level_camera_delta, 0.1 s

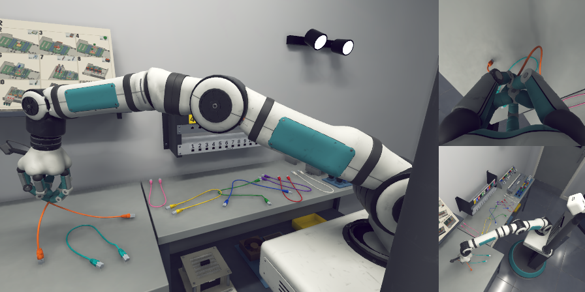R -446 303 537, -22 98 4, 82 16 55, 10, tips 0 6 138, -15 5 114, 7 15 139, -6 15 139, 21 8 89. Base. Camera 1308, 0 27 96, 100 -2 0

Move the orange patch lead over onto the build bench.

R496532485502491497490t500516484i495501493m495488492r504488492l499499504 B500500500
